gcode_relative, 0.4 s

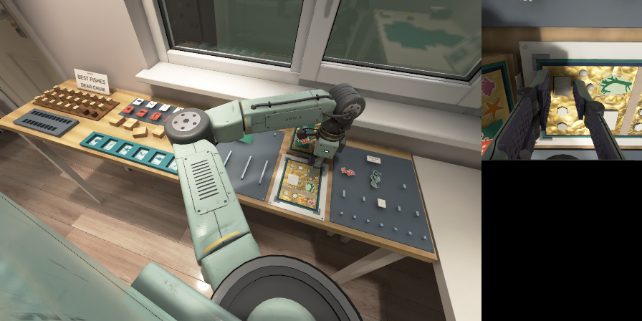R 696 7 27, 0 0 -100, -99 -15 0, 27. Base. Camera 224 36 550, 56 30 -77, 46 -89 0

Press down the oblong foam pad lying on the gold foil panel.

G91 G1 X11.1 Y1.5 Z-4.1 A0.7 B-4.0 C0.0 S26.9
